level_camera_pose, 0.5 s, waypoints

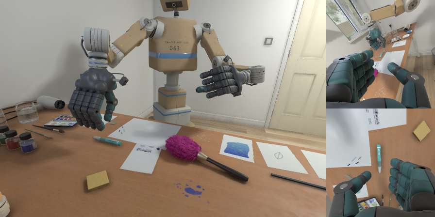R -228 240 529, -6 99 -11, -38 -12 -92, 54, tips 0 -42 180, 43 38 184, 14 38 184, -14 38 184, -43 38 184. L 182 148 666, -94 18 -29, -18 47 86, 40, tips 0 35 180, 43 -31 183, 14 -31 183, -14 -31 183, -43 -31 183. Camera 332, 1 35 94, 100 -2 0
R443560382494599489462488408054t500500500i500500500m500500500r500500500l500500500 L546537417406518471482547586040t500500500i500500500m500500500r500500500l500500500

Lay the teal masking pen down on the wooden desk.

R450548397488596474465471411055t500499500i500499500m500499500r500499500l500499500 Lt500501500m500499500r500499500
